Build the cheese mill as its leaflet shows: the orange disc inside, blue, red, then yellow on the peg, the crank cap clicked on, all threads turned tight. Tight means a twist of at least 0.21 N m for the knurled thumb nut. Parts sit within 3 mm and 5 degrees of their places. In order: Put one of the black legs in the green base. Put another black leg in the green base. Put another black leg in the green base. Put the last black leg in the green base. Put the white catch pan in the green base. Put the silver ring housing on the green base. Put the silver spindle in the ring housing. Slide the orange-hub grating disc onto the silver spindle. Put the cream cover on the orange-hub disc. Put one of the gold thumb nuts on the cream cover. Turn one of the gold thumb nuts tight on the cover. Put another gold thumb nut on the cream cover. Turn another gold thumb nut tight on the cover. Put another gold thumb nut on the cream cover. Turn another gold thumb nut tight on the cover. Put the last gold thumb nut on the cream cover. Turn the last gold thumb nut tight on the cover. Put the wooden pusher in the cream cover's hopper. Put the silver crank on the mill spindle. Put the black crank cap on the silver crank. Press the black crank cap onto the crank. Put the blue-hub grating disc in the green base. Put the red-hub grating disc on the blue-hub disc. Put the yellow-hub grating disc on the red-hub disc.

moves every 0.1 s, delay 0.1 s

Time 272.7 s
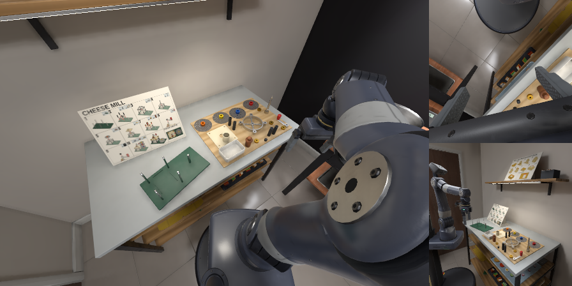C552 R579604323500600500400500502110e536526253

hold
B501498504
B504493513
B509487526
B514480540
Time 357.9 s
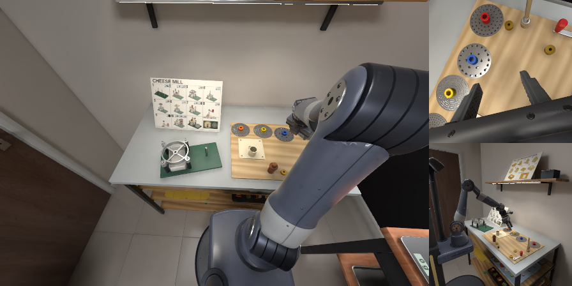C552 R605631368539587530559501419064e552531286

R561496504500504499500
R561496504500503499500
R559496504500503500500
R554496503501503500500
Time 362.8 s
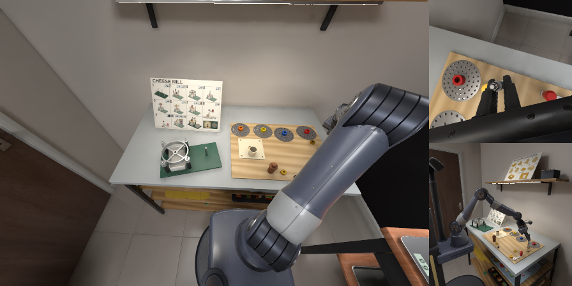C552 R651642372543586527552500415012e578547302

R478497497500498500500
R464494496500496500500
R453494495500494500500
R444493495500492500500
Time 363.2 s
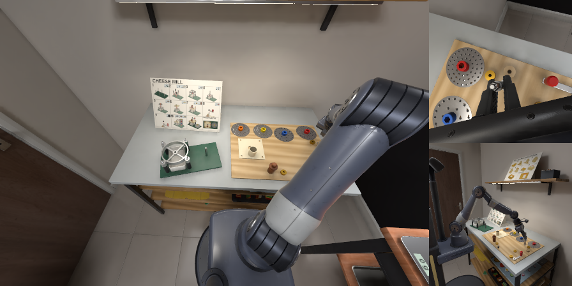C552 R637640371542586529557500418012e570541299

R440493494500490501500
R440492494500490501500
R440493494500489500500
R438493494500488500500
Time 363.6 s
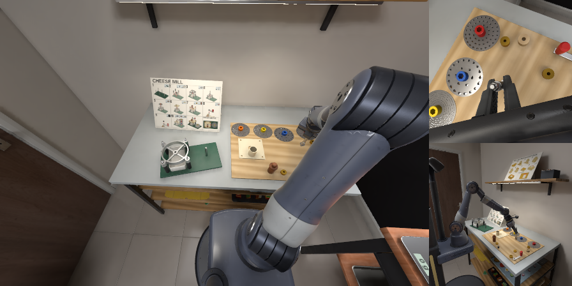C552 R614638368537586534567500426012e561535293

R440493494500488501500
R440493494500488501500
R439493495500488500500
R439493495500487500500
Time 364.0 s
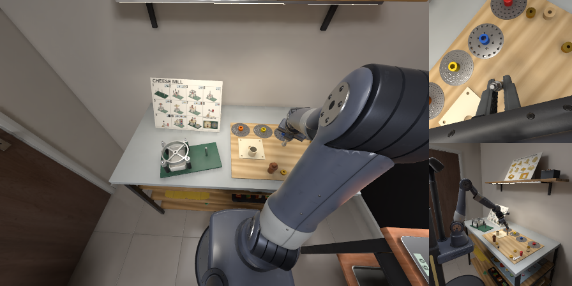C552 R587635366530586541580500439012e549530283

R440493494499486501500
R440493494499486501500
R439493495500486501500
R438492495500486501500
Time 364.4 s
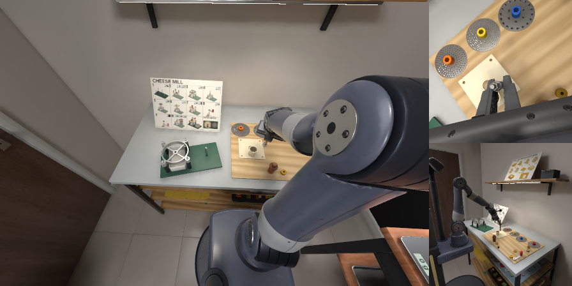C552 R561632363522586545590500457012e542527273

R438492495500486501500
R439493495500486500500
R438493495500486500500
R437493495500486501500
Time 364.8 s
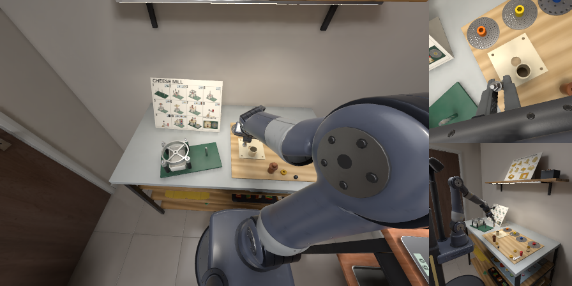C552 R531629360511586549598500479012e539526265

R439493495500487501500
R438493495500487501500
R438492495500487501500
R438492495500487501500
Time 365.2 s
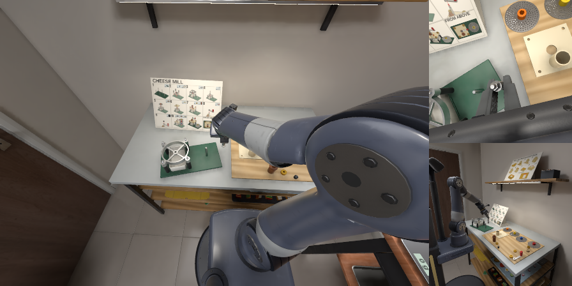C552 R504626357501586551600500498012e537526266

R438492495500488500500
R438493495499489500500
R439493495499489501500
R438493495500490501500
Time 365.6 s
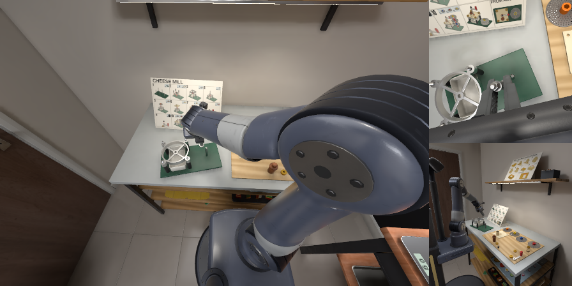C552 R480623354494587549599500513012e532527270

R440494495500491501500
R447500496500492500500
R457507497500494500500
R473512498500497501500
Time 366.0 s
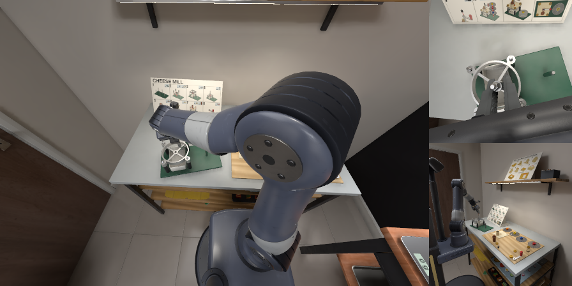C552 R454623352487587548596499526012e519530277

R487513499
R497508500
hold
hold
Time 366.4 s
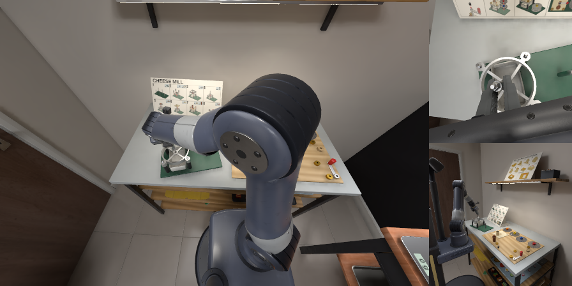C552 R450628352486587548596501527012e516532279

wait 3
R503499499
hold
hold
R501499500
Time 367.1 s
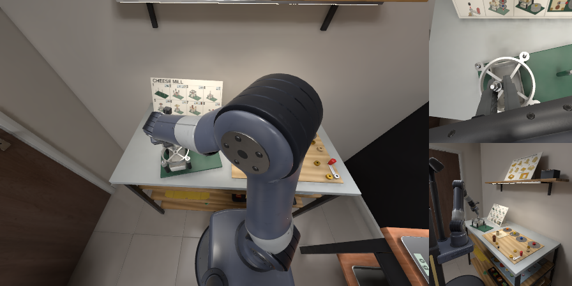C552 R451627351486587548596501527012e516532279

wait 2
R502504500
R501509500500501500500
R501509500
R501506499
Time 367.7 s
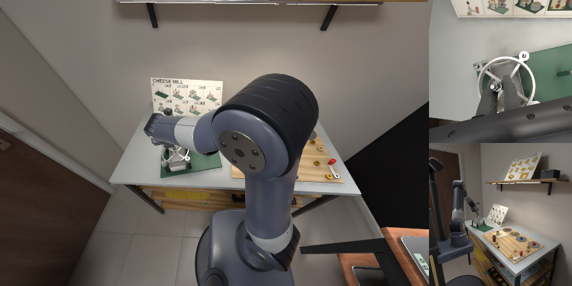C552 R451630352486587548596500527012e515532280

R501503499
hold
R501499500
hold
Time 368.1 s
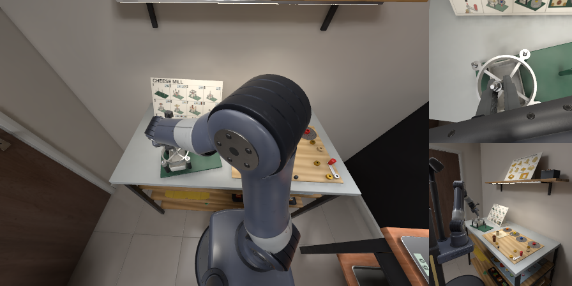C552 R451632352487587548596500526012e514533281

R501500500
R501503499
R500506499
R500504500
hold
